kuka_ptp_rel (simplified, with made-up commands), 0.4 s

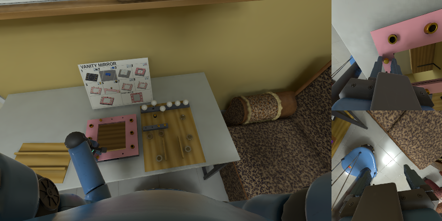R joints 99 -8 117 0 -109 -76, 31 -511 117, 0 0 -100, -40 -92 0, 94. L joints 36 -9 108 0 -99 40, 321 387 60, 0 0 -100, 97 -26 0, 27. Torso joints 772. Base. Camera 100 3 884, 54 3 -84, 5 -100 0

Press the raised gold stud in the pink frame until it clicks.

L: PTP_REL {A1 -0.02, A2 0.08, A3 1.84, A4 0.01, A5 -1.91, A6 0.02}
